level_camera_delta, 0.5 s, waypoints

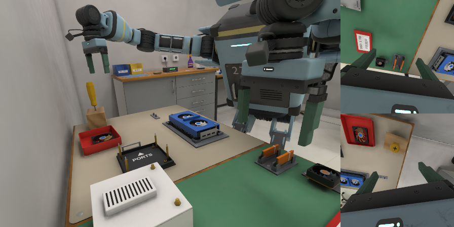R -311 36 750, 1 100 -1, -79 1 61, 110. L 181 136 297, 0 100 0, -46 0 89, 110. Base. Camera 274, -2 32 95, 100 6 0

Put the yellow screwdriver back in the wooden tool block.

done
